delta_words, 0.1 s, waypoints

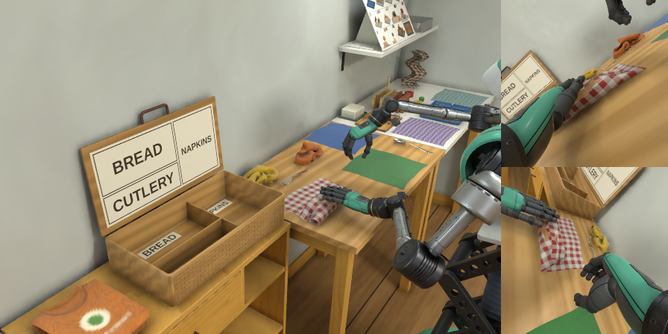R 402 802 1620, -3 100 0, -99 -3 -15, 35, tips 15 22 124, 21 72 125, 4 72 125, -13 72 121, -27 75 109. L 315 909 1388, -40 84 36, 63 54 -56, 30, tips 56 -104 74, 26 -143 97, 4 -154 102, -18 -145 98, -40 -123 85. Base. Camera 1712, 0 46 89, 100 0 0

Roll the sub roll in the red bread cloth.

R right 0 cw 1 open 1t500500501m500500500r500500500l499500500 L right 1 down 8 tipaway 0 open 1t500500500i500500500m500501501r500500500l500500499 B500500500
